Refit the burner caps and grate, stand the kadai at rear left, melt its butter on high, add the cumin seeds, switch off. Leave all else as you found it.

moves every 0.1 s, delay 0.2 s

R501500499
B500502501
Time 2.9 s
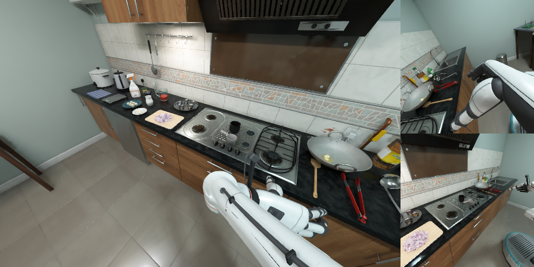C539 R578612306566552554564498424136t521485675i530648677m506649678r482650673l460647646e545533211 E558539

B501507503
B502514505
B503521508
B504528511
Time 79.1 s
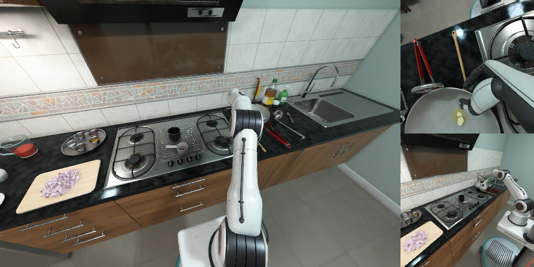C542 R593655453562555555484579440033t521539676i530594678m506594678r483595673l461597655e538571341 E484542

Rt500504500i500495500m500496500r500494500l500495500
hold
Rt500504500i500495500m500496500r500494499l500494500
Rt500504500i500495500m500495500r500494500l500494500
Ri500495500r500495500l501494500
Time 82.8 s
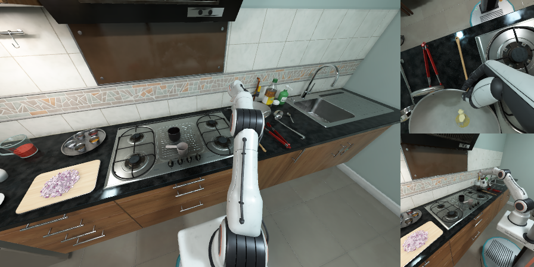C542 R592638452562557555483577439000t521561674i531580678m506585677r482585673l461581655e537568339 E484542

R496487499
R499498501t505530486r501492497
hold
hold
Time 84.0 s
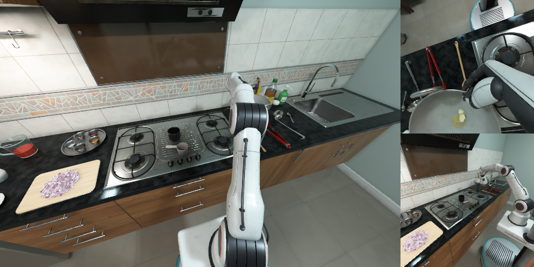C542 R581627446562552558485581444000t520561675i531580678m506585677r482585673l461581655e533557329 E484542

R456485470507499499500
R455486471506498499500
R453488473506498500500
R453490476505497500500
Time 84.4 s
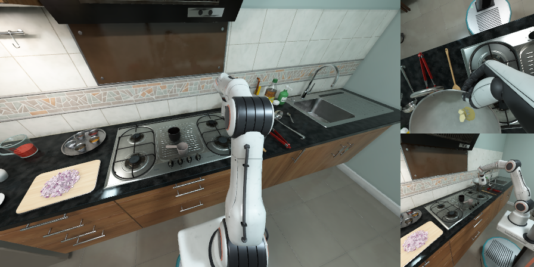C542 R562623434561549562486584447000t521561675i531580678m506585677r482585673l461581655e526545315 E484542

R451491478505496499500
R450493480504495499500
R450495483504493499500
R450496485504493499500
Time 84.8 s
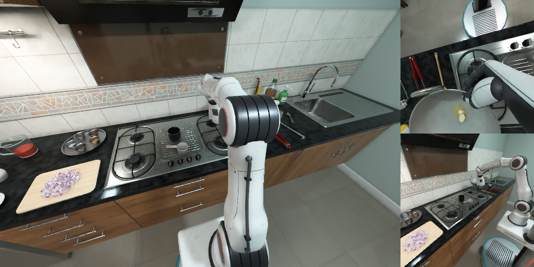C542 R543620427557548567489585449000t521561675i531580678m506584677r482584673l461581655e521540304 E484542

R450496487504492499500
R448496488503491499500
R449498488503491500500
R449499489504491500500t507530487r501491496
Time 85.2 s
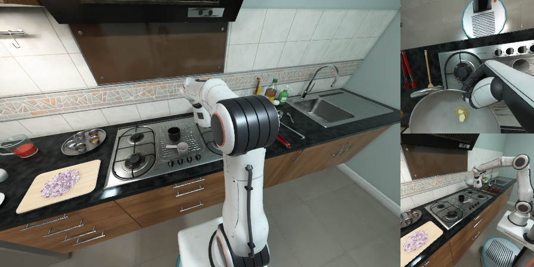C542 R520620421549547573496585447000t521561675i531580678m506585677r482584673l461581655e517538299 E484542

R450498490504492499500
R449498490504491499500
R449498490504491500500r501493497
R449498489504491500500
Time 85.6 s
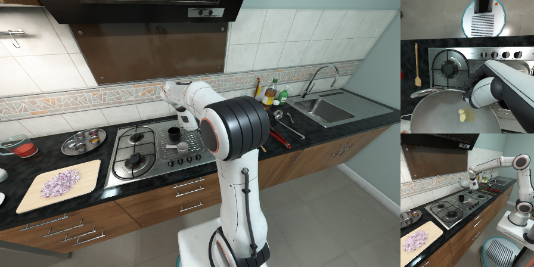C542 R494621417538548579505585447001t521560675i531580678m506585677r483584672l461581655e512539298 E484542

R450498489504491500500
R450498490504491500500
R449498490504491501500
R450498490504491501500
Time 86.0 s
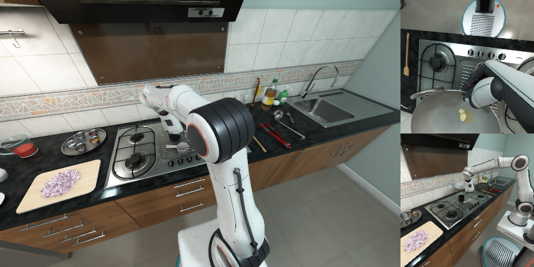C542 R471621413528548583512584447001t521560675i531580678m506585677r483585672l461581655e506540298 E484542

R451498490504490501500
R450498490504490501500
R449498490504491501500
R450498490505491501500
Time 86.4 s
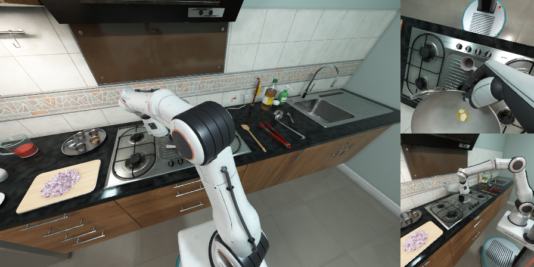C542 R448622409517549586519584449001t521560675i531580678m506585677r483585672l461581655e498543300 E484542

R451498491505491501500
R450497490504491501500
R451498490504491502500
R451499491504490502500
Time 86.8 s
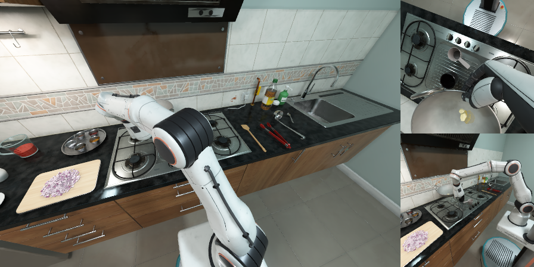C542 R428622406508549587526583451001t521560675i531579678m506585677r483585672l461581655e488549301 E484542

R456507492504491502500
R463519494504493502500
R476528496504495502500
R489530499
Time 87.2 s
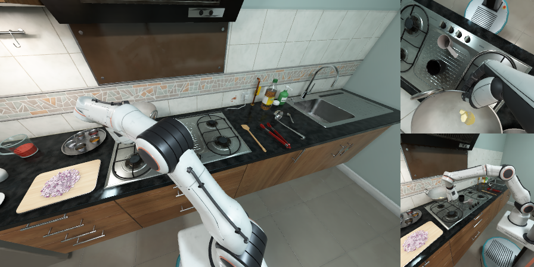C542 R406629403497549587532583454000t521560675i531579678m506585677r483586672l461581655e478556303 E484542

R499524500
R502516500504499503500t508530486i498480491r500492497
R502507500
R502500500
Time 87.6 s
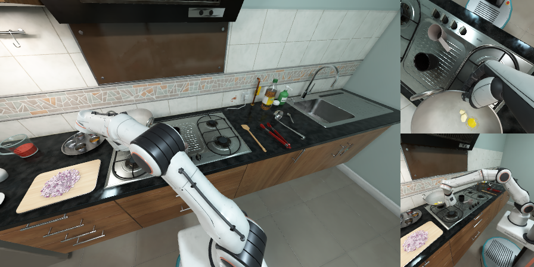C542 R404640403495548587533583456001t521560675i531579678m506585677r482586672l461581655e475560304 E484542

hold
hold
hold
hold
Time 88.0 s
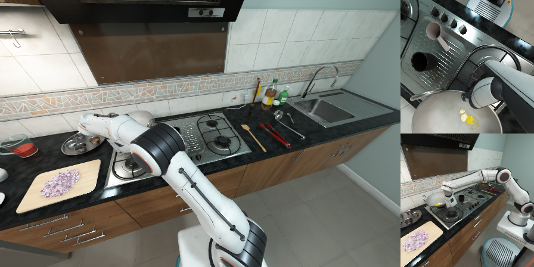C542 R404640403495549587533583456001t521560675i531579678m506585677r482585672l461581655e475559304 E484542

hold
R501496500
hold
R502496500
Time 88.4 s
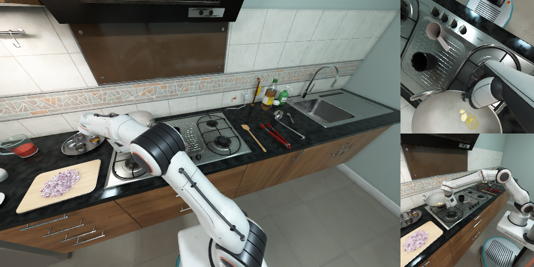C542 R404640403495549587533583455001t521560675i531579678m506585677r482585672l461581655e475559304 E484542

hold
hold
hold
Rt508530487
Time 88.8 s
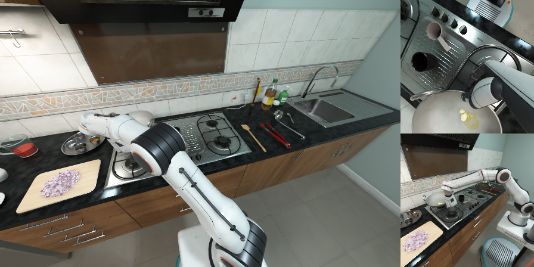C542 R405640403495549587533583455001t521560675i531579678m506585677r482585672l461581655e475559304 E484542

hold
hold
hold
hold
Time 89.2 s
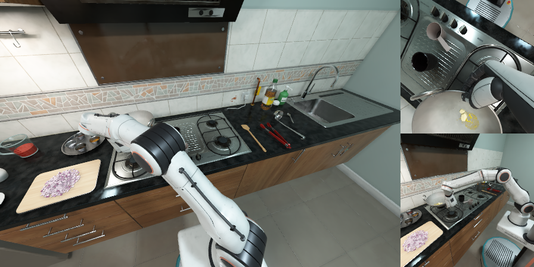C542 R405640403495549587533583455001t521560675i531579678m506585677r482585672l461581655e475559304 E484542

hold
hold
hold
hold
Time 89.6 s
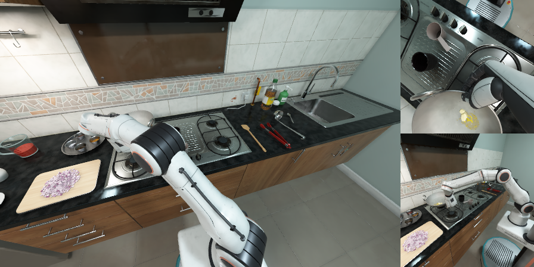C542 R405640403495549587533583456001t521560675i531579678m506585677r482585672l461581655e475559304 E484542

hold
hold
hold
hold
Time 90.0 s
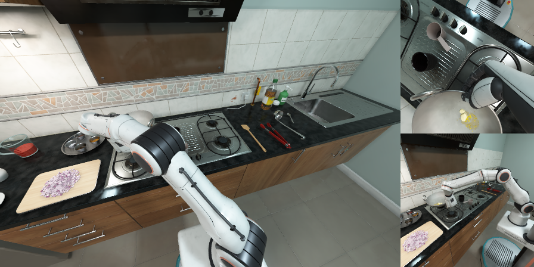C542 R405640403495549587533583456001t521560675i531579678m506585677r482585672l461581655e475559304 E484542

hold
hold
R500497500
R499503502503500504500
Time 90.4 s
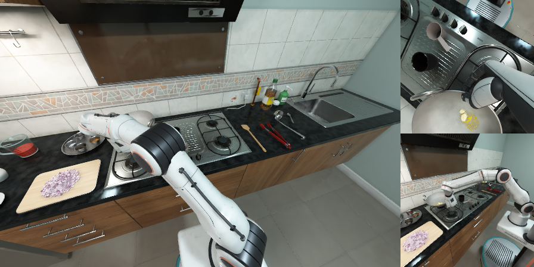C542 R405640403495549587533583456001t521560675i531579678m506585677r482585672l461581655e475559304 E484542

R499509503
R500511503503500504500
R500509501503500504500
R501507500502500504500t508529488m500488495r501492497
